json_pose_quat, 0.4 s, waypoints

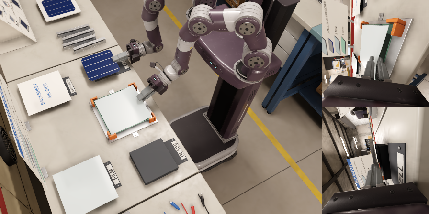R 471 -275 47, 100 -5 -7, -7 1 -100, 0. L 462 -4 55, 85 1 -53, -53 0 -85, 12. Base. Camera 821 719 1189, -30 -47 -83, -88 48 5
{"right": {"position": [0.471, -0.275, 0.047], "rotation": [0.471, -0.503, 0.531, -0.493], "gripper": 0.000}, "left": {"position": [0.462, -0.004, 0.055], "rotation": [0.345, -0.620, 0.616, -0.341], "gripper": 0.012}, "base": [0.000, 0.000, 0.000]}

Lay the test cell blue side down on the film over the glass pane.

{"right": {"position": [0.473, -0.255, 0.097], "rotation": [0.567, -0.374, 0.634, -0.370]}, "left": {"position": [0.431, -0.002, 0.060], "rotation": [0.345, -0.621, 0.616, -0.341]}}
